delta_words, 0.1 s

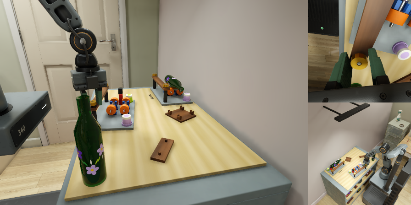R -201 207 520, 0 100 0, 85 0 53, 32. Base. Camera 317, 0 37 93, 100 -1 0

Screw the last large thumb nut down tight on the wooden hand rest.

R right 0 ccw 28 B500500500
